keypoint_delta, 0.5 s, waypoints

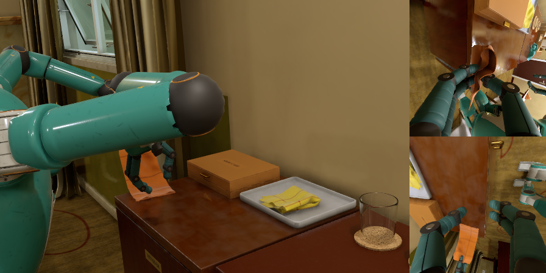R -139 366 1015, 13 95 28, -82 26 -51, 40, tips 0 -29 146, 12 28 147, -12 28 147. L -248 407 1438, 42 74 -52, 40 -67 -63, 0, tips 0 7 146, 12 -6 148, -12 -5 147. Base. Camera 520, -2 26 97, 100 7 0

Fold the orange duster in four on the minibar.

R500500500504499502497502498t500500500i500500500m500500500 L491499511505497498503502505t500469479i500527484m500525486 B500500500
